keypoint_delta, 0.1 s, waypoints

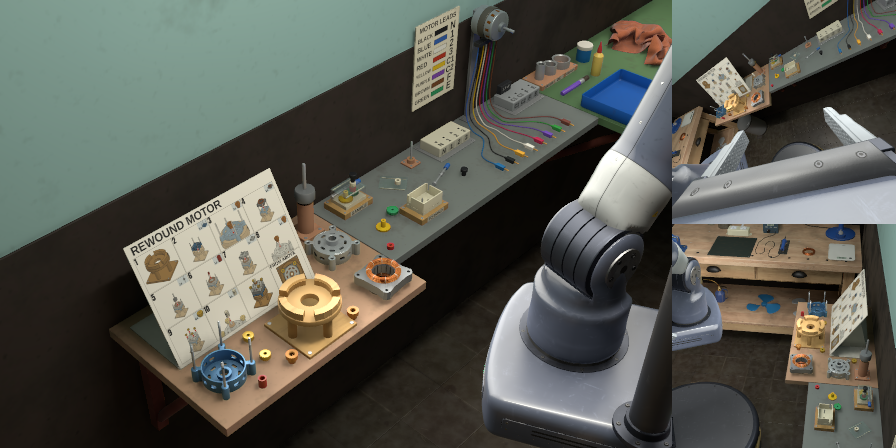R 553 869 1314, -73 60 33, 58 30 75, 110. Base. Camera 1189, -1 62 79, 100 1 0

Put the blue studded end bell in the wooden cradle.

R471512533515511447472505476 B500500500
